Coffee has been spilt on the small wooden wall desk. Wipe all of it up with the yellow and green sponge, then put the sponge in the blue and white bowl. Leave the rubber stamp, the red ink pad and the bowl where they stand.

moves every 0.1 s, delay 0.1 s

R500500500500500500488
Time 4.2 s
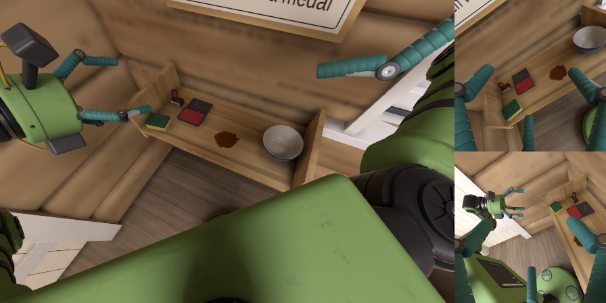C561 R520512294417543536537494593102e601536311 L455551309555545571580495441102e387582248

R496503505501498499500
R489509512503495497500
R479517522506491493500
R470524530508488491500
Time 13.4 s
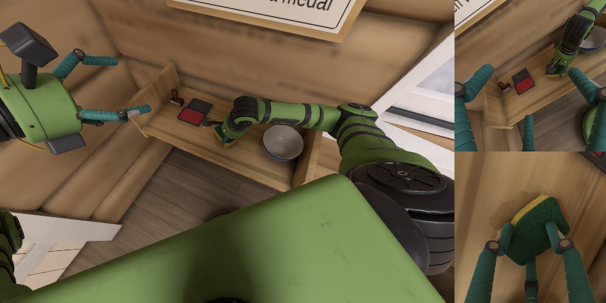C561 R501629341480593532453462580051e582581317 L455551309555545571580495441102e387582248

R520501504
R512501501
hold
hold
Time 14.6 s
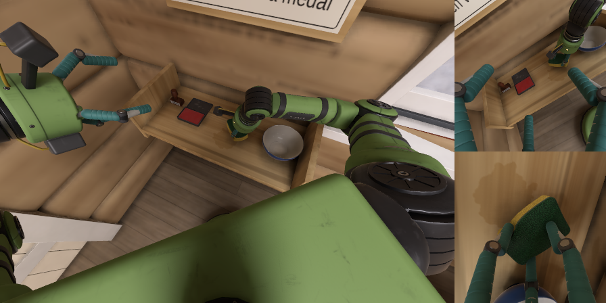C561 R512620342488593536473462589051e588576315 L455551309555545571580495441102e387582249

R513488496499522500500
R513490496500522500500
R513490496500522500500
R513490496500521500500e495493505
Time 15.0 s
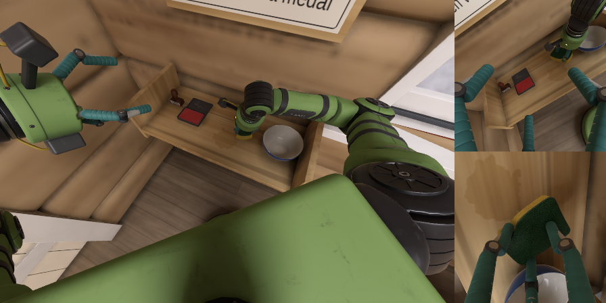C561 R517616341498593537499463593051e587576316 L455551309555545571580495441102e387582248

R513490495499521500500e498489506
R513489495499521500500e498485507
R513490495499521500500e497485507
R513490495499521500500e498486506
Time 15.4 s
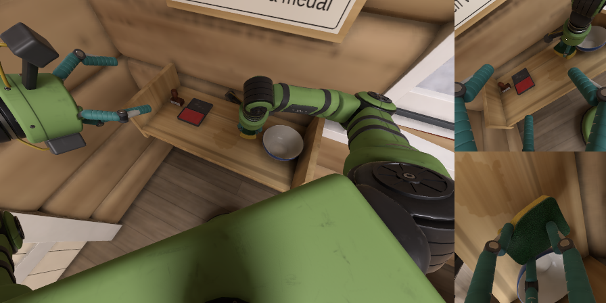C561 R522612339508593536523464590051e586573318 L455551309555545571580495441102e387582248

R513490495499521500500e498484506
R514490495499522500500e500484505
R515492495500522500500e501483504
R516494494500522500500e504485502
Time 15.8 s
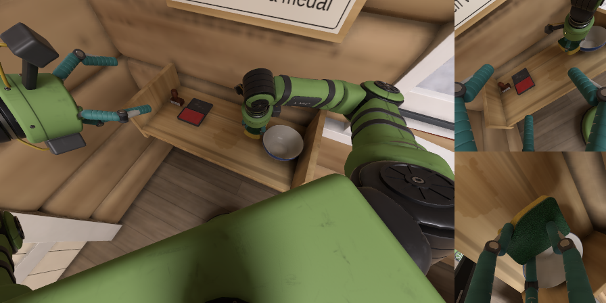C561 R526608337517593532546464581051e586567320 L455551309555545571580495441102e387582248

R517497493500521500500e506486500
R518498492499521500500e509487498
R519499492499521500500e510486497
R519499492499521500500e511487496
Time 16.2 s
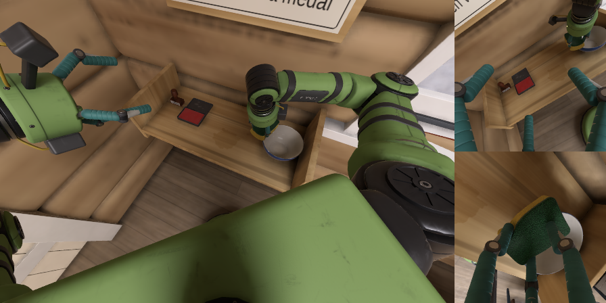C561 R533607334524594526566465566051e588562320 L455551309555545571580495441102e387582248

R519500492499521500500e510485496
R519500492499521500500e510485495
R519499493499522500500e512485494
R519499492499522500500e512487493
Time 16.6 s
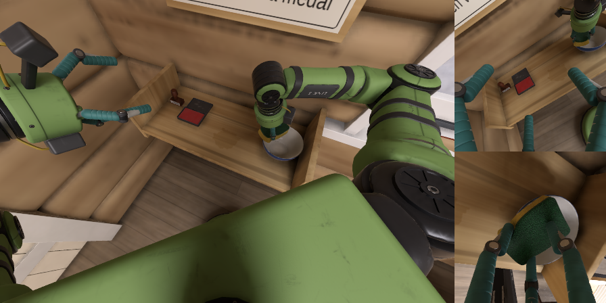C561 R540607332530594518581465547051e592557319 L455551309555545571580495441102e387582248

R519499492500521500500e512489492
R518499492500520500500e513493491
R517499493499519500500e511496491
R513500494499515500500e508497493
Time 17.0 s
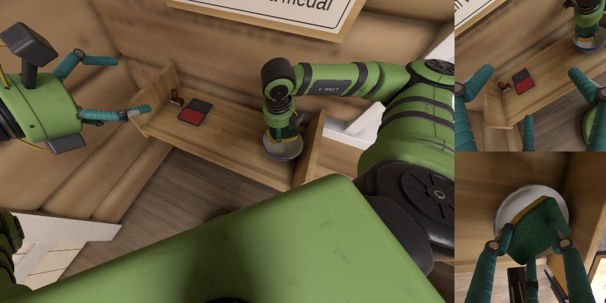C561 R546607329533594509591466524051e596553316 L455551309555545571580495441102e387582248

R509500496499511500500e505500495
R505500498e503500497
hold
hold
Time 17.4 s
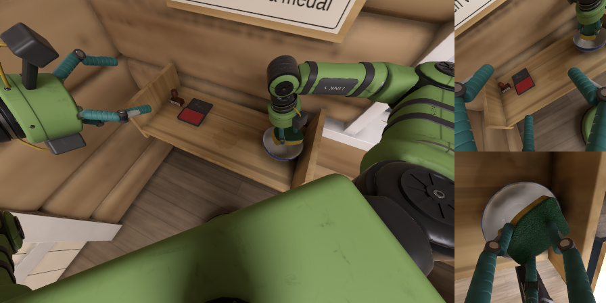C561 R549607327534594504593466512051e599552314 L455551309555545571580495441102e387582248

hold
R500508500501500499500
R500517499
R499527498
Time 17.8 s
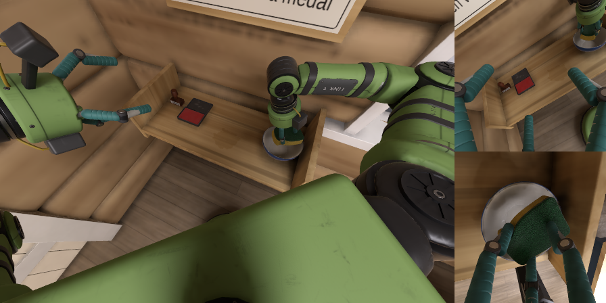C561 R550608328534594504593465512051e599553314 L455551309555545571580495441102e387582249

R499529498
R499527499
R500522499
R500517499
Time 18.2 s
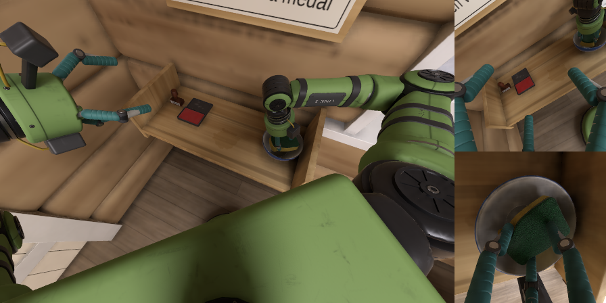C561 R549618327535594504593465512051e598556314 L455551309555545571580495441102e387582248

R500513499
R500508500
hold
hold
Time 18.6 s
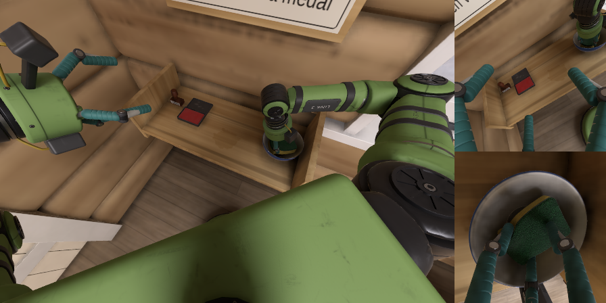C561 R549622327535594505593465512051e598558314 L455551309555545571580495441102e387582248

hold
R500500500500500500534
hold
hold
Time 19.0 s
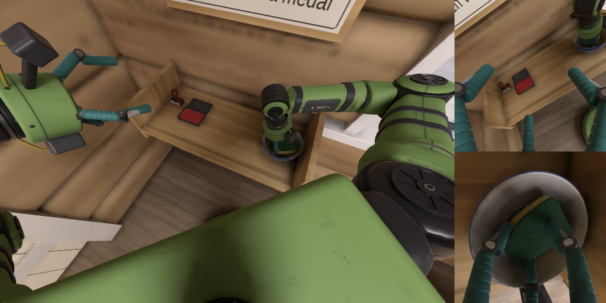C561 R549622327535594505593465512065e598559314 L455551309555545571580495441102e387582249

hold
R500498500
R500491500
R500480500
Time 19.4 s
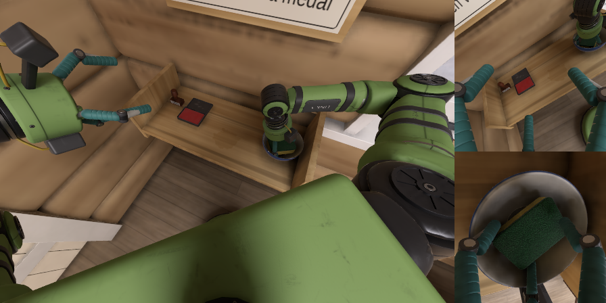C561 R549622327535594504593465512085e598559314 L455551309555545571580495441102e387582248

R498468500
R495458500500500500517e499482504
R488454498e492476510
R480454497e483468516 Le500499500
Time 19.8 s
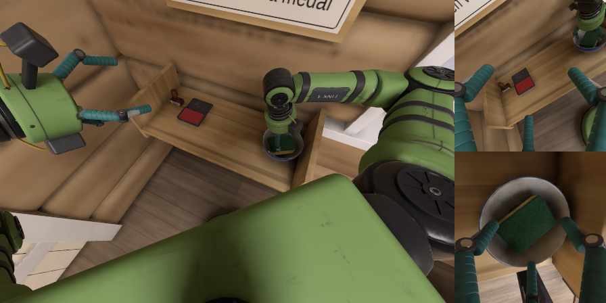C561 R549613327535594505593465512089e598555314 L455551309555545571580495441102e387582248

R475459496e476466518
R474465497e476464516
R479474498e478472512
R485482498e486479507
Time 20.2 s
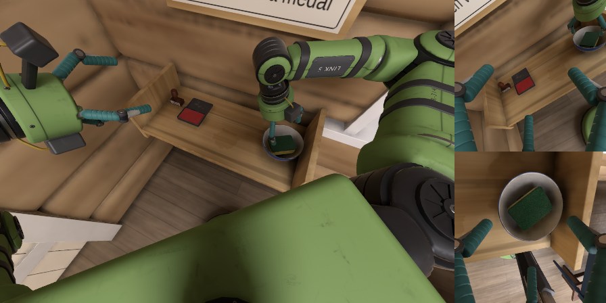C561 R540596325535594505593465512102e591543320 L455551309555545571580495441102e387581248

R492490499500500500500
hold
hold
hold
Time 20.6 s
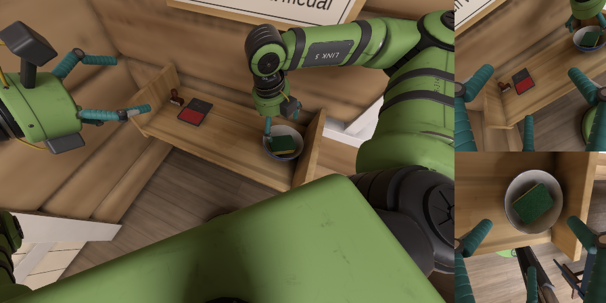C561 R537592325535594505593465512102e587537322 L454551309555545571580495441102e387582249

R500500500
hold
hold
hold
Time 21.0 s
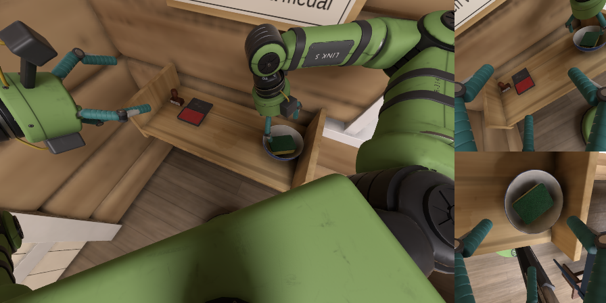C561 R537592325535594505593465512102e587537322 L455551309555545571580495441102e387582249

hold
hold
hold
hold
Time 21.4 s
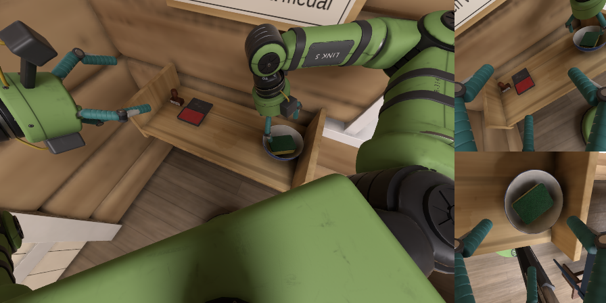C561 R537592325535594505593465512102e587538322 L455551309555545571580495441102e387582249

hold
hold
hold
hold
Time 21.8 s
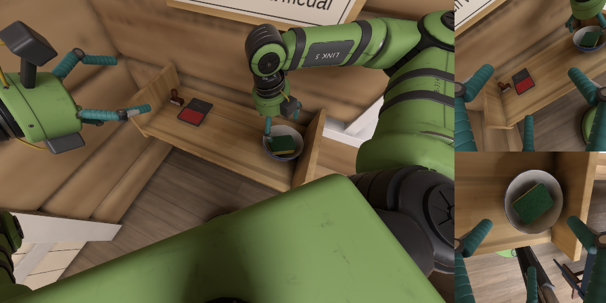C561 R537592325535594505593465512102e587538322 L455551309555545571580495441102e387582249

done
